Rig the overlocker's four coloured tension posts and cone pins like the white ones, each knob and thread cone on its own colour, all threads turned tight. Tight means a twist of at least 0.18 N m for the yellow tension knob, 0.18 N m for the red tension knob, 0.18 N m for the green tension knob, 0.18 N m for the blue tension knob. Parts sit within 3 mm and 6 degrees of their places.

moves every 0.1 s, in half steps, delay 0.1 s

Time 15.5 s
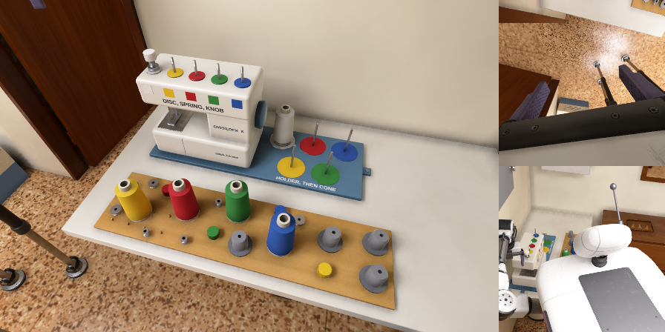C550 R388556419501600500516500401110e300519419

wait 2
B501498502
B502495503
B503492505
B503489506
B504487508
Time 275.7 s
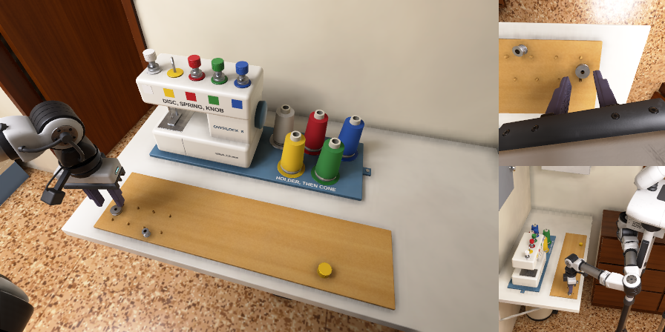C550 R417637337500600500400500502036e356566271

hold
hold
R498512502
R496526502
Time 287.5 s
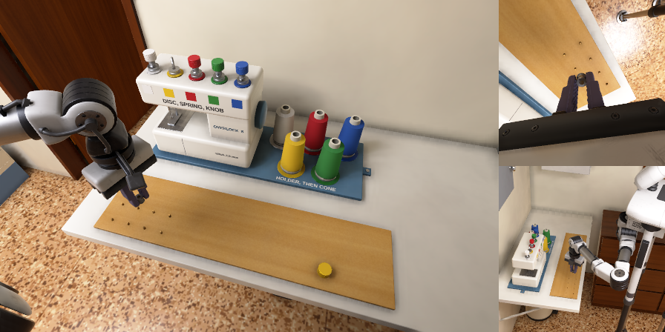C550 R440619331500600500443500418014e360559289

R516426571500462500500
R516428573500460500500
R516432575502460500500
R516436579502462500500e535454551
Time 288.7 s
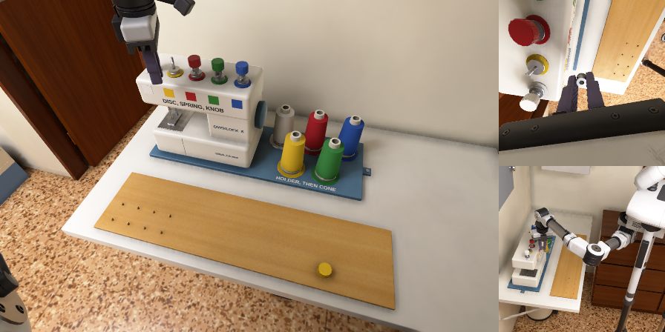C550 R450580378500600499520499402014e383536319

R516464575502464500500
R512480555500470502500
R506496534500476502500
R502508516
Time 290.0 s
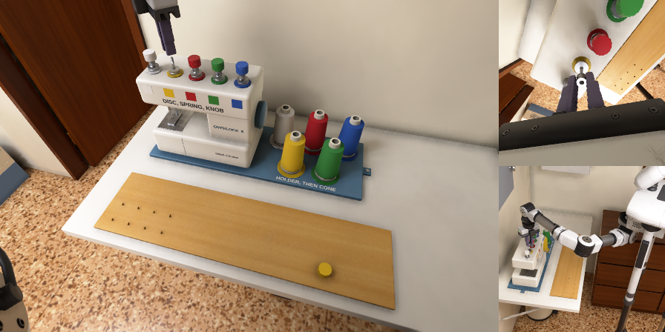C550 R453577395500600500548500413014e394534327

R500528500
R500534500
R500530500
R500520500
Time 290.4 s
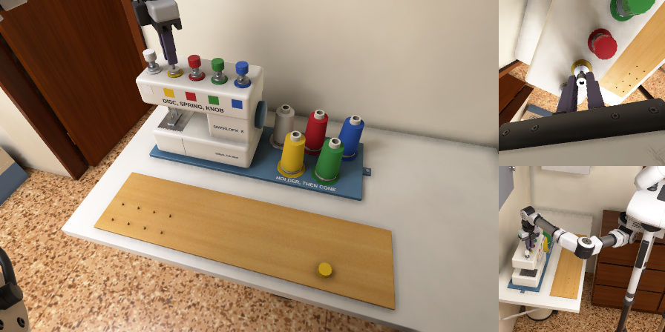C550 R453582395500600500548500412014e394536328

R500510500
hold
hold
hold
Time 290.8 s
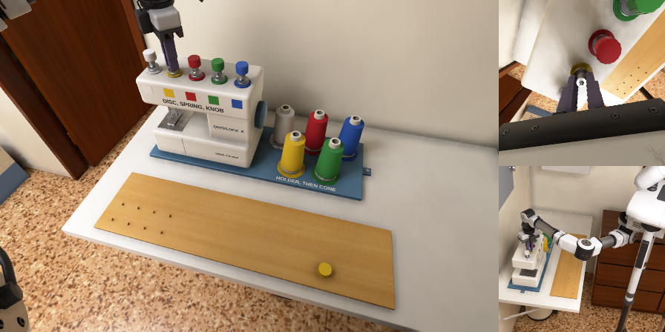C550 R453585395500600500548500412014e393538328

R500500500500500500511
hold
hold
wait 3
R500486500
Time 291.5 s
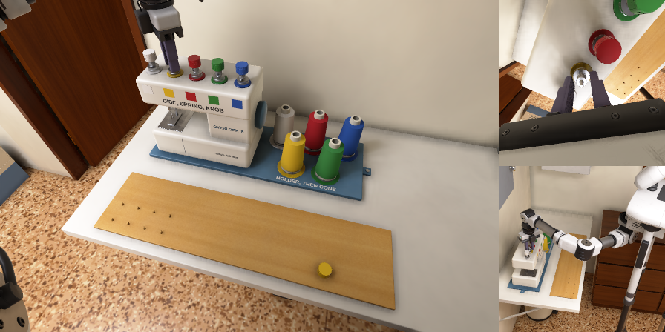C550 R453585395500600500548500412025e393538328

R500464500
R500444500e508468499
R500432498e510460497
R507440491500496500500
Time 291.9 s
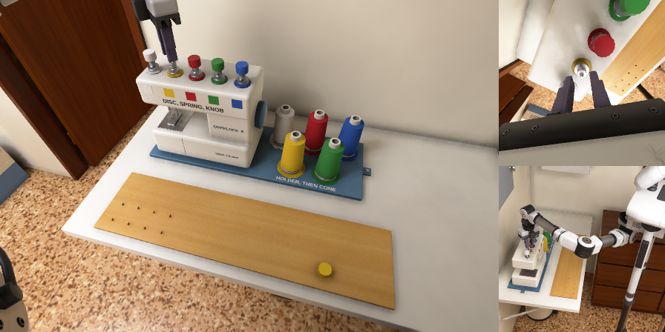C550 R453577395500600500548500412025e394535328

R520462476500490500500
R538490456500482500500
R556514436500474500500e496494496
R570528420500470500500
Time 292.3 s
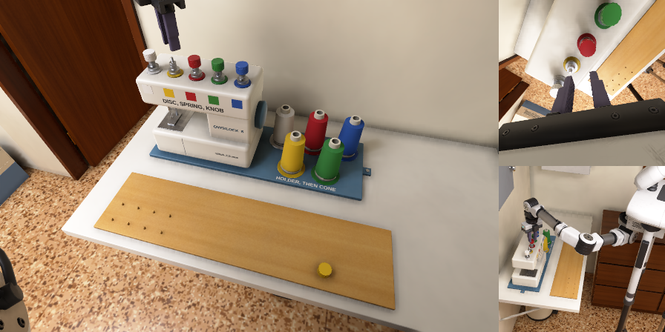C550 R458571388500600500556500417025e395530327

R574534416498468500500
R573538414498466500500e507504505
R572542416498466500500e513500509
R572544416500466500500e519500512
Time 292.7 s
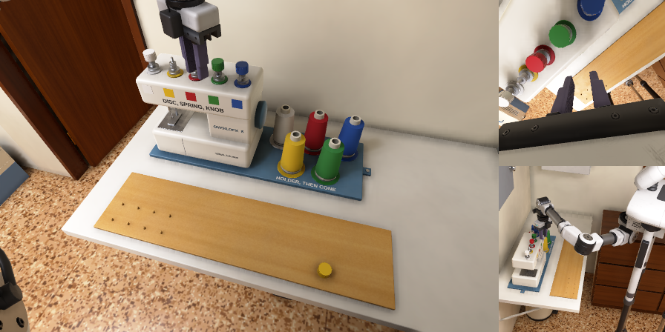C550 R473578372499600500573501432025e395530327

R572544416500466498500e524504516
R572546418500468498511e530506519
R572548418500468500500e537504522
R572548418500466500500e547504525
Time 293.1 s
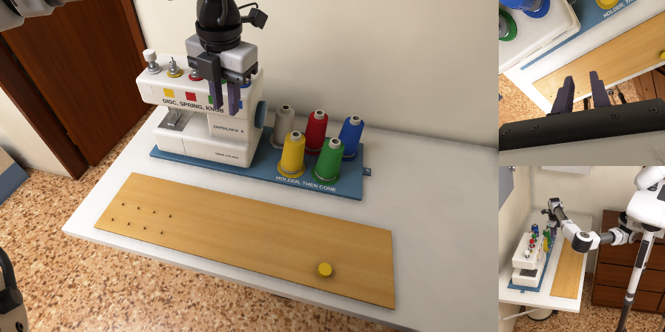C550 R489588353500600501588501453025e402531331

R570550418500466500500e553504527
R570550420500466498500e561508528
R570552420500466498500e565508527
R570554420498466498500e571510527
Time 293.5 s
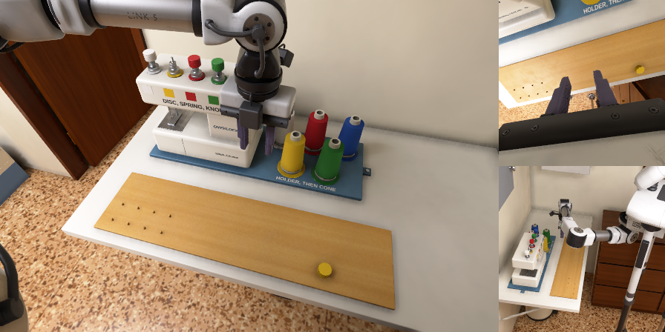C550 R502597338500600501596500472036e410531335

R568554422500468500500
R568556422500468500500
R568558422500466500500
R566560425500466498500
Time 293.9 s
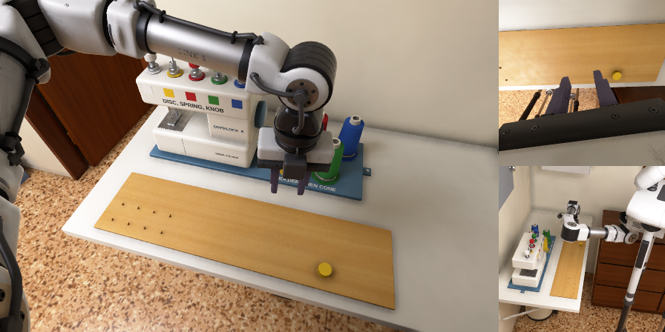C550 R517610320499600500600501497036e431535342

R565564427500466498500e598530510
R563568429500468498500
R559574433500468500500
R549572447500470500500
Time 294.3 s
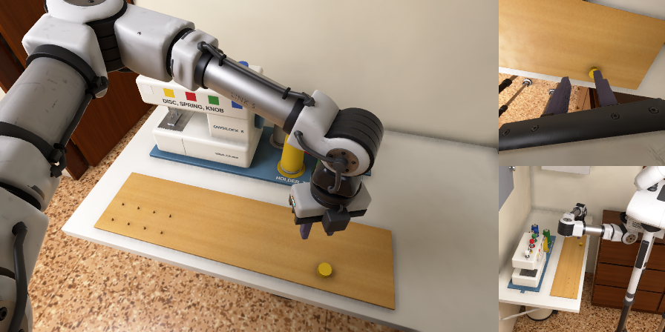C550 R529621307500600500599500517036e446540343

R530566465500476498500
R516550482500484498500e528528497
R505532493
R502516500
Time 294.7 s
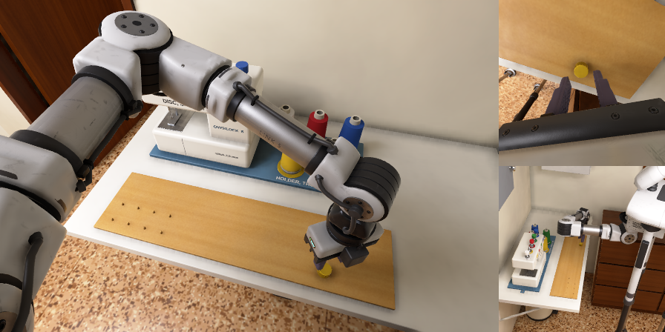C550 R534634301500600500595500532036e458549343

hold
R500502500
R500500500
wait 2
R498514498
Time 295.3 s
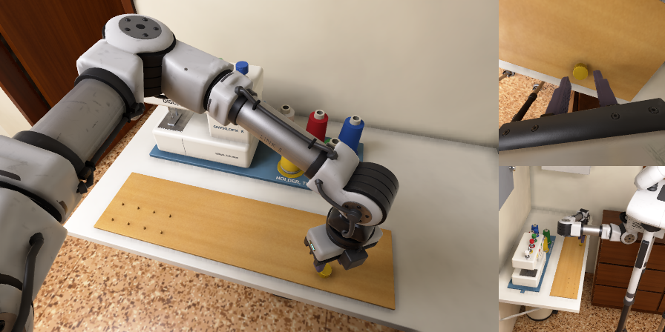C550 R534635301500600500595500531036e458550342

R496530496
R498542496
R500542498500500500493
R500530500
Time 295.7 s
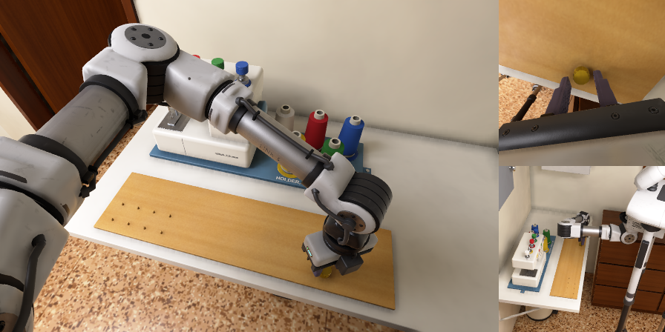C550 R534641300500600500595500531036e459553342

R500514500
R500504500
hold
hold
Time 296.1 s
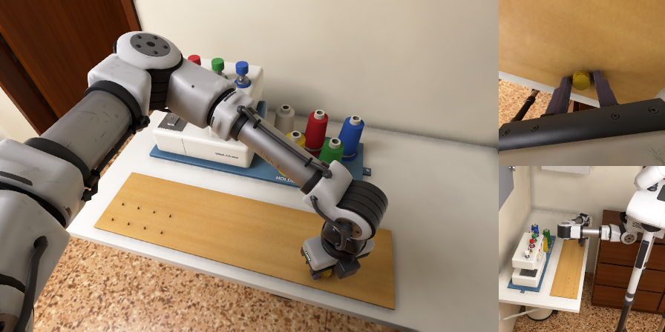C550 R534644300500600500595500531036e459556342

hold
R500500502500500500493
hold
R500500500500500500493
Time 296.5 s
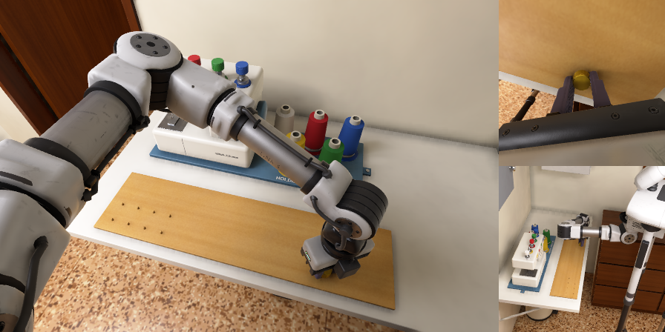C550 R534644300500600500595500531025e459556342

hold
R500500500500500500493
hold
R500496500e502492500
R500476500e500482500
R498452502500498500500e492468503
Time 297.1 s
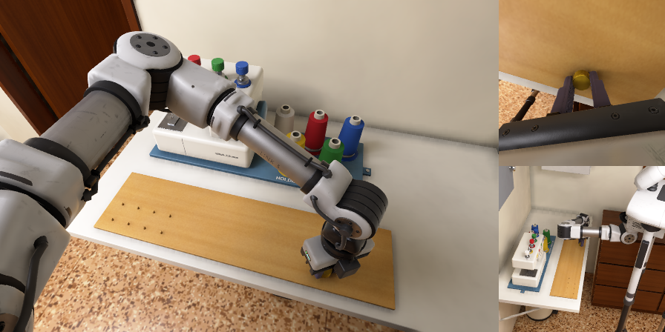C550 R534644300500600500595500531025e459555342

R489422511500492500500
R480404522500486500500
R470396535500478500500e438438505
R458402545500470500500e432438499
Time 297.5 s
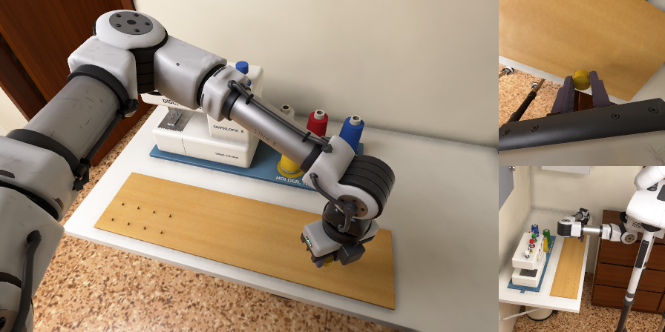C550 R531627303500600500593500538025e451544343

R450408556500464502500e419442496
R444416562500464502500e415450491
R441424569500466500500e410454485
R439430571500466500500
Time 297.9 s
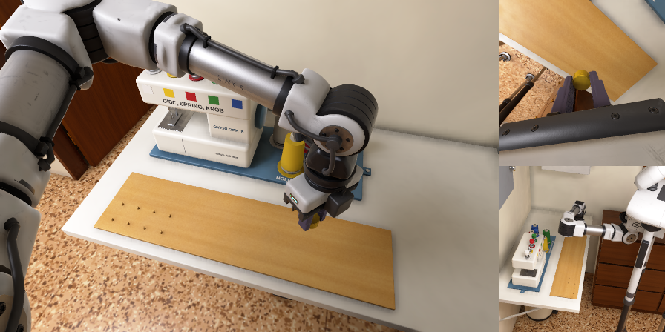C550 R523611313500600500583500556025e439536342

R436434575500464500500
R434438577500464502500
R432442582500464502500
R434446581500466500500e428474469
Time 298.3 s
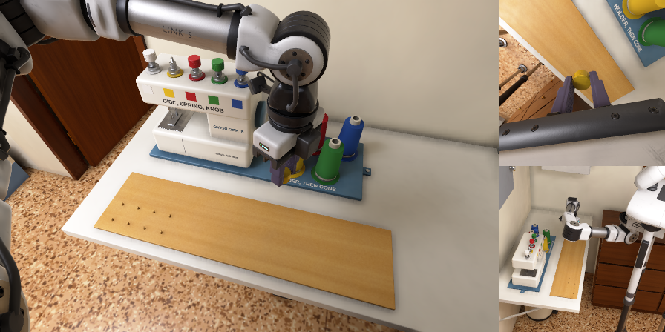C550 R508596330500600500564500577025e417528337

R432450582500466500500e434474467
R430452582500466500500e442478468
R428454584500464500500e448484469
R429456586500464500500e455484471
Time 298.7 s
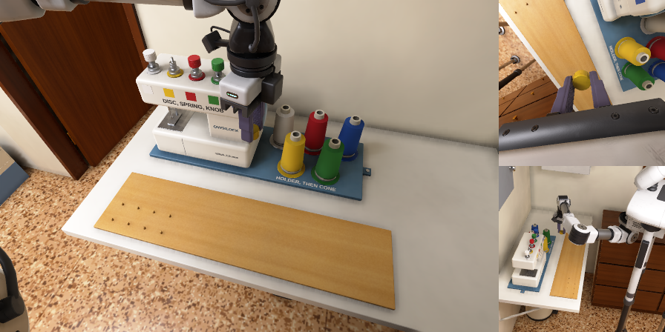C550 R494586347500600499544500590025e404524330

R429460586502464502500e463486474
R429462586502466502500e472488479
R427466586500466500500e476490482
R427468588500464500500e480490484
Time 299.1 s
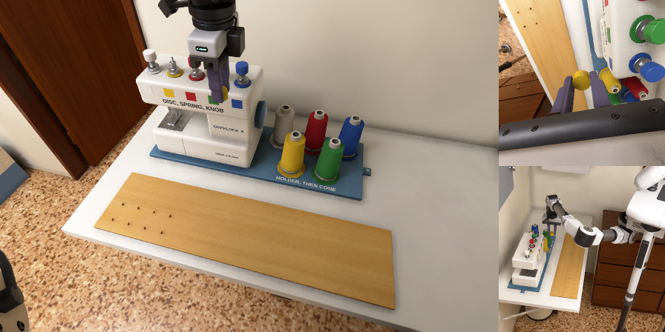C550 R480578364500600500520500598025e397521325

R425472588502464500500e489492489
R427474590502466502500e495496494
R427480590500466500500e500500500
R429486586500466500500e504502504
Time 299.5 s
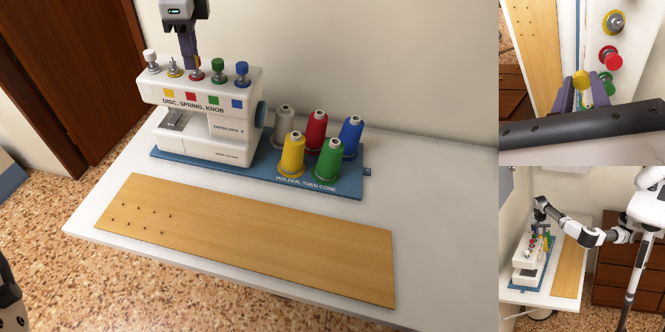C550 R464572382500600500495500600025e396521324

R443502566502472500500e505504506
R463512546502480502500
R482520524502488502500
R495518509
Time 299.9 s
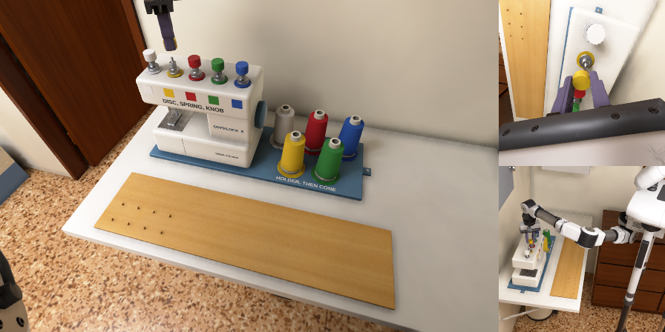C550 R454572394500600500479500598025e396521325

R500512500500500500500
hold
hold
R500510498
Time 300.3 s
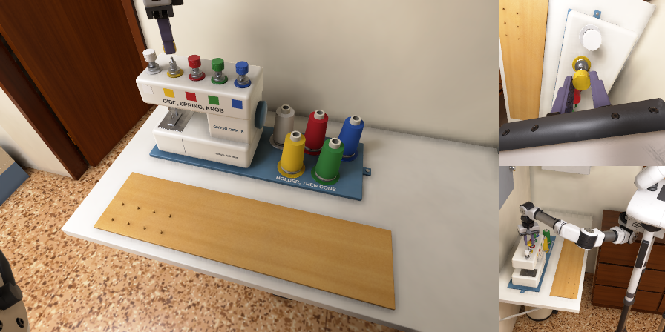C550 R454575395500600500477500597025e396523325

R500518498
R500522498
R500518500
R500516500
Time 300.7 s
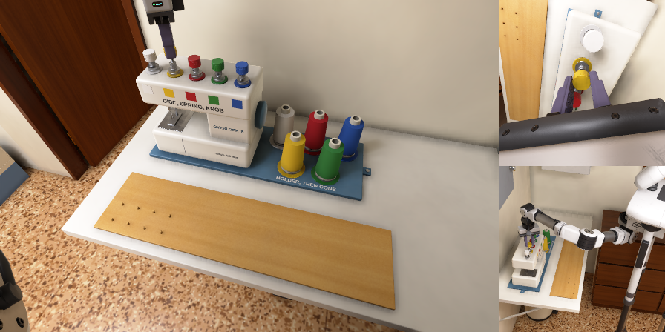C550 R454577395500600500477500597025e396524326

R500514500
hold
hold
R500502500500548500500e498506500
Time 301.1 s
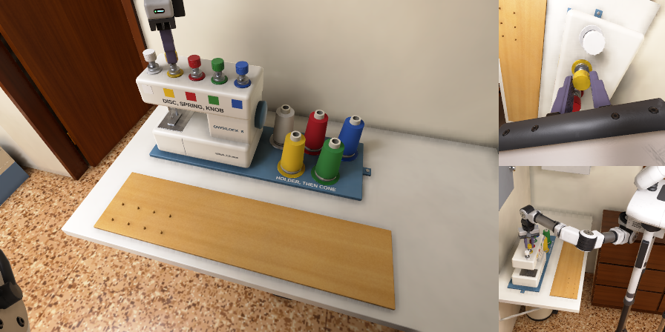C550 R453580395500600500477500597025e395525326

R500502498500596500500
R500502498500622500500e496518504
R500502500500624500500
R500502500500624500500e498516504
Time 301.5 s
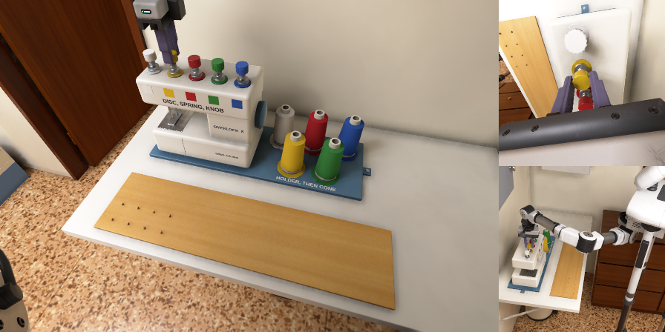C550 R453580395500600500528500596025e395528326

R500502500500624500500
R500502500500624500500e498514502
R500502500500624500500
R500502500500624500500e498514502
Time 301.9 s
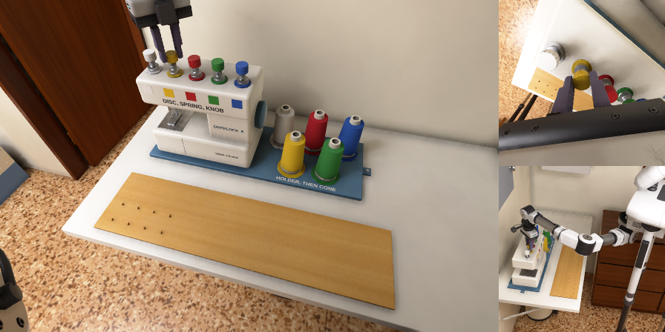C550 R453580395500600500591500542025e394531327

R500502500500624500500
R500502500500624500500e500512504
R500502500500624500500
R500502500500624500500e500512504
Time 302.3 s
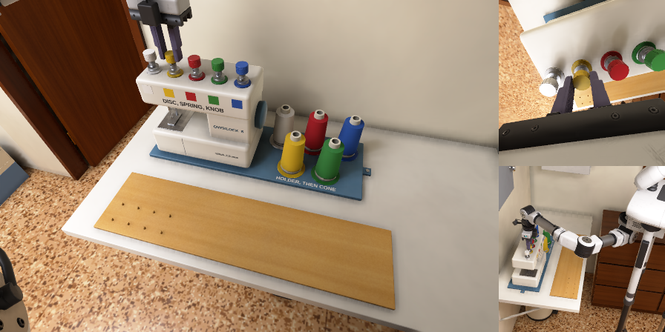C550 R453580395500600500591500459025e394534328

R500502500500624500500e500508502
R500502500500624500500
R500502500500624500500e500510502
R500502500500624500500
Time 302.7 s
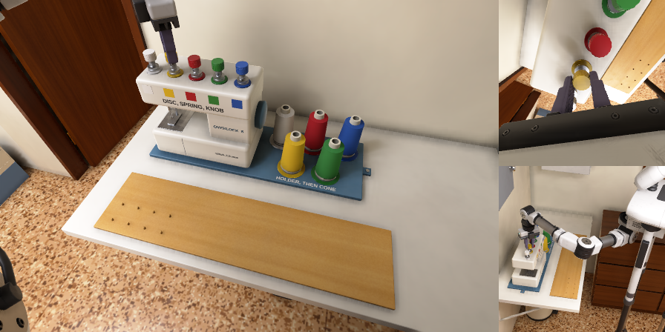C550 R453580395500600500518500402025e394537328

R500502500500624500500e502506504
R500502500500624500500
R500502500500624500500e502506504
R502502500500624500500
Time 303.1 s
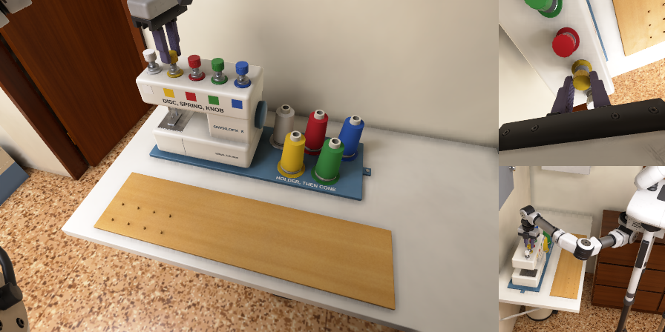C550 R453580395500600500446500416025e394538328

R502502500500624500500e500504500
R500502500500624500500
R500502500500616500510e498506498
R500502500500578500500
